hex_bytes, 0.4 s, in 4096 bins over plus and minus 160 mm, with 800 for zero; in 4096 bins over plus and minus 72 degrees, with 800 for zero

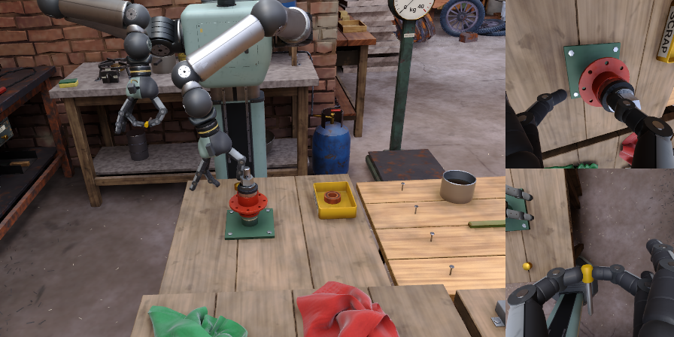R -341 503 1223, 1 96 -28, -100 1 0, 8, tips 0 -16 129, 23 78 145, 0 9 130, -23 78 145. L -98 616 1092, 28 96 -3, 95 -28 -11, 51, tips 0 31 143, 23 -102 129, 0 -38 147, -23 -102 129. Base. Camera 1544, -2 47 88, 100 5 0

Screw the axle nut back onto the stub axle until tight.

8077F4802800800800FFF8008008008008008008008008008008008007A19288668008008007F28008528178008008008008008008008008007F9800801
